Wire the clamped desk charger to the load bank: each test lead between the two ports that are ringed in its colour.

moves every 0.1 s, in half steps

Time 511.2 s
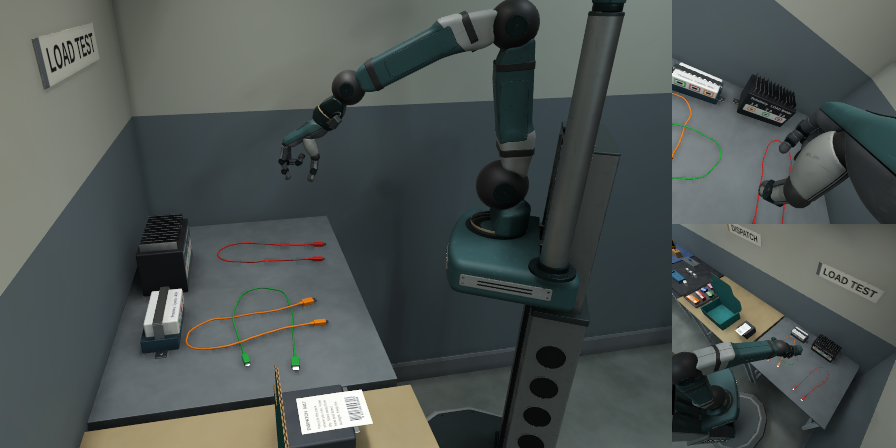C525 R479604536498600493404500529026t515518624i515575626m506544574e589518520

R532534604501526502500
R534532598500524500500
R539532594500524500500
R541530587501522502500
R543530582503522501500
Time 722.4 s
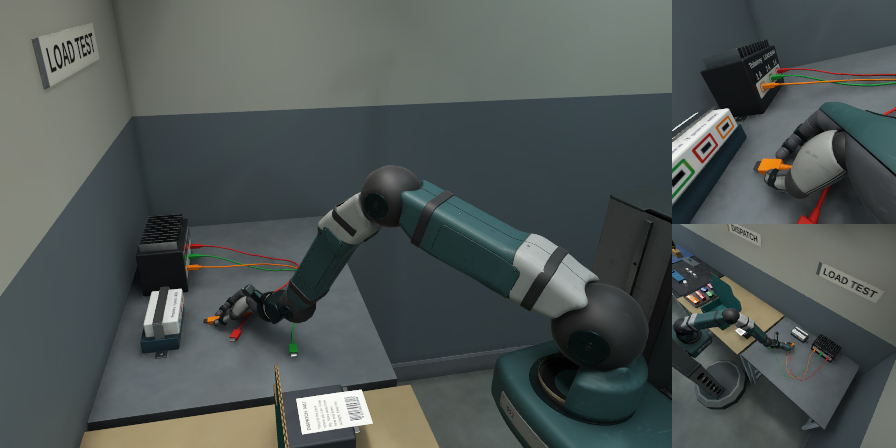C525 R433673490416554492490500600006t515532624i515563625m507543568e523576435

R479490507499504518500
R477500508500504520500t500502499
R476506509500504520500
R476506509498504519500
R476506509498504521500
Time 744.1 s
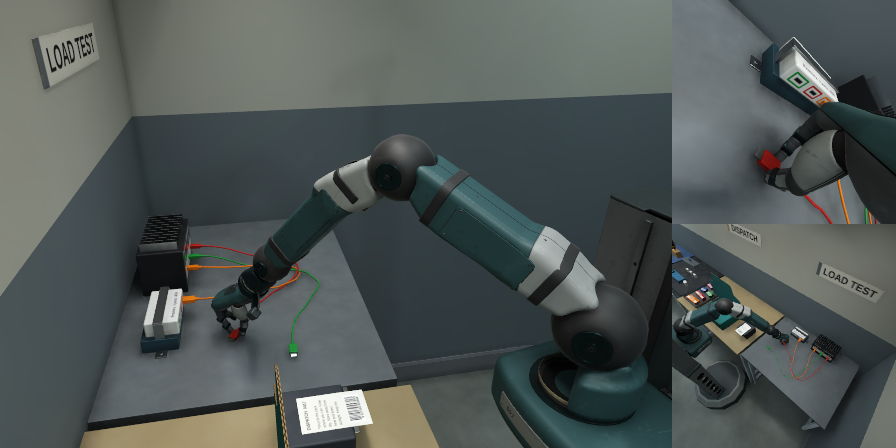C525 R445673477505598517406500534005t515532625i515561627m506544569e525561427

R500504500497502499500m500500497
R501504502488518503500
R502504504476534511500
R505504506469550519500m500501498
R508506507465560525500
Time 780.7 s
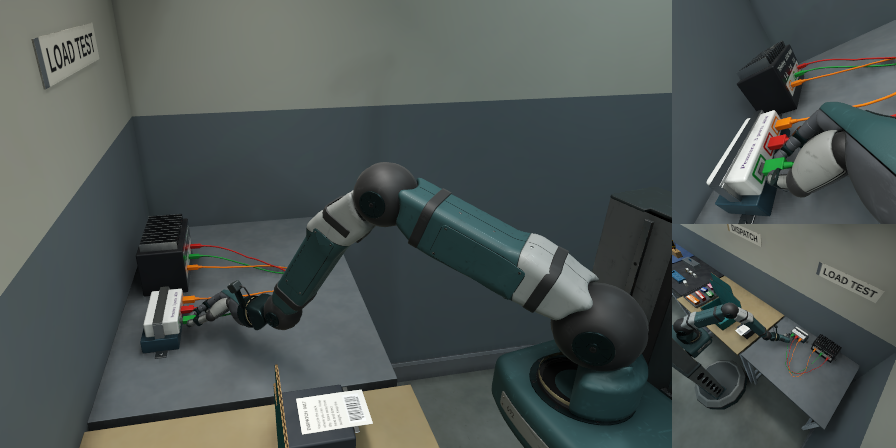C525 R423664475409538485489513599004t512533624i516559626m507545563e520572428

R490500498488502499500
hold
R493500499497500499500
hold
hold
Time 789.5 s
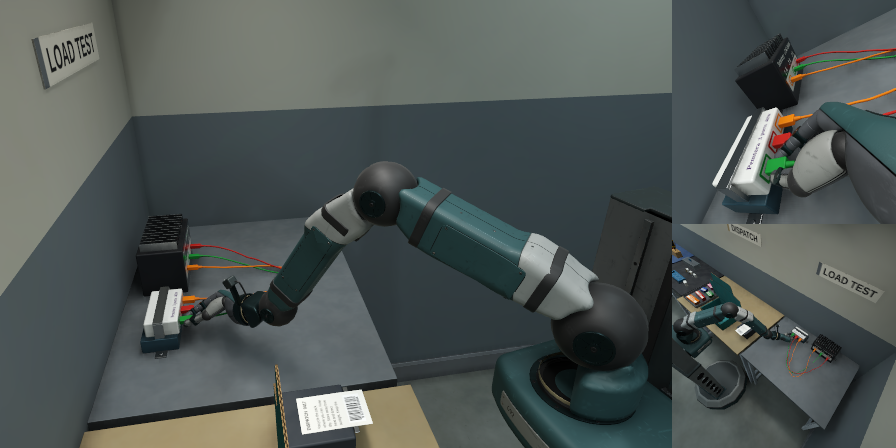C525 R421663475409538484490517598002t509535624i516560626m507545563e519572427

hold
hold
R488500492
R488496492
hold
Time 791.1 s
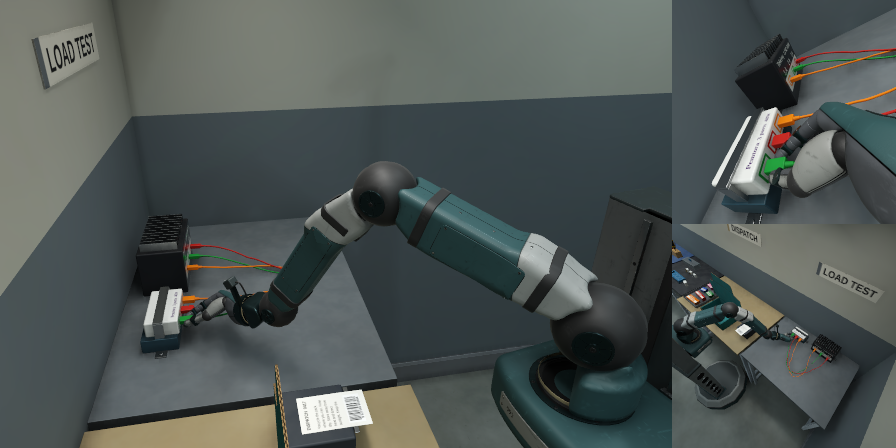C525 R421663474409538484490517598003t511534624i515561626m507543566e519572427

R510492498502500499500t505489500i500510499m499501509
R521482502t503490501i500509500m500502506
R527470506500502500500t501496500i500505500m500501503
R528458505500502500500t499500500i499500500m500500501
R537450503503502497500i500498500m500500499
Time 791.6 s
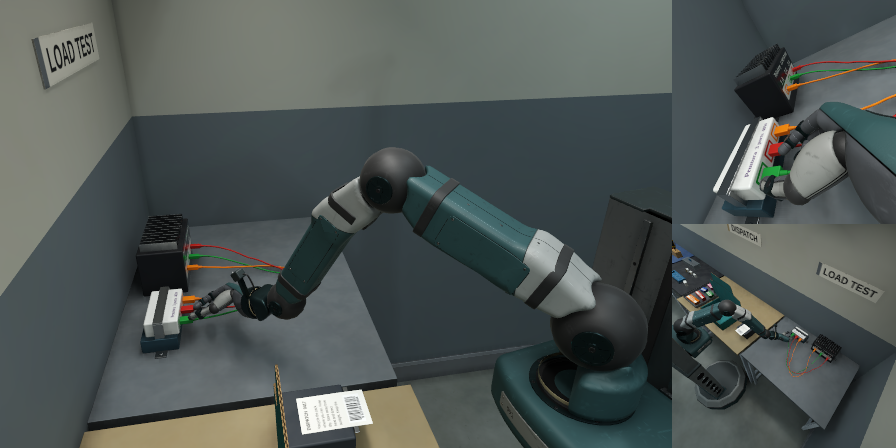C525 R426658475409538486491516598020t516523624i515571625m506544575e523565427

R549448502506500493500t499501500
R567454498509498485500
R583462495512496479500
R593468493514494474500
R599472490515492471500
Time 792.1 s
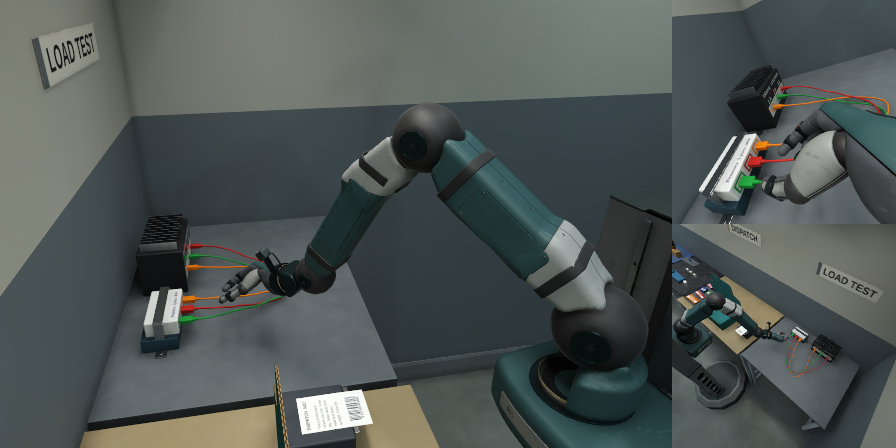C525 R445647475415552488492509599018t515524624i515570625m506544574e535547424

R595476492515492469500
R587480493514492472500
R568484495510494478500
R550488495508496483500
R527494497
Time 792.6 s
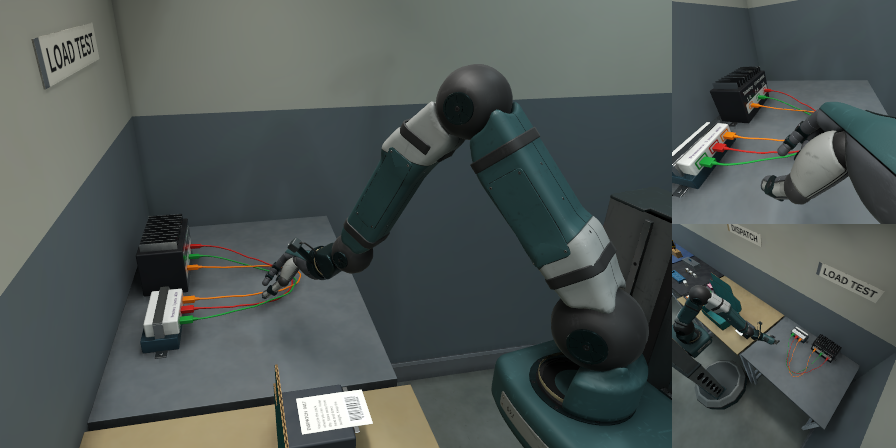C525 R466643473429569491487500599018t515524624i515570625m506544574e548535419

hold
hold
hold
hold
hold
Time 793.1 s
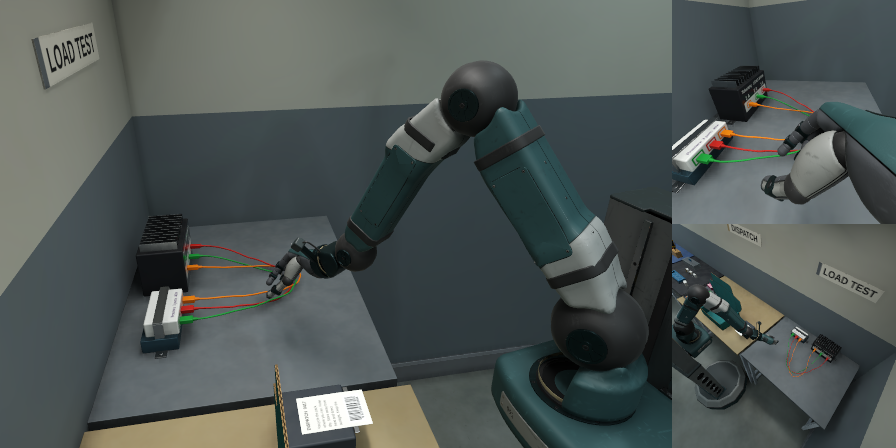C525 R467642473430570491487500599018t515524624i515570625m506544574e548535419

hold
hold
hold
hold
hold
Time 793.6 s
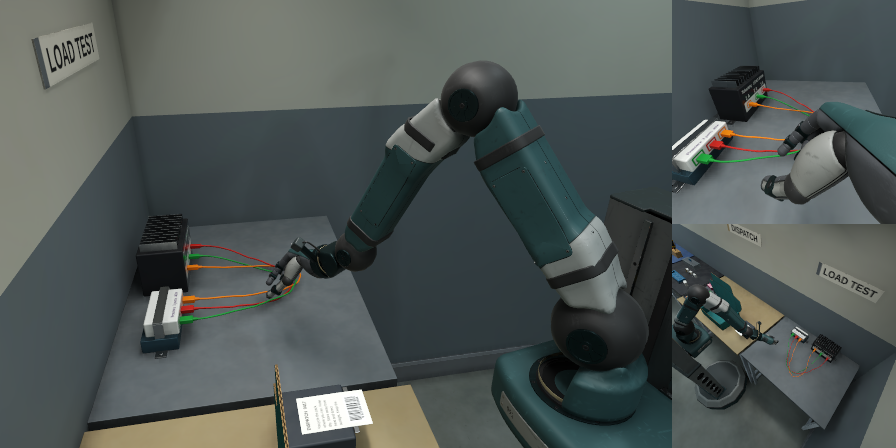C525 R467642473430570491487500599018t515524624i515570625m506544574e548535419

done
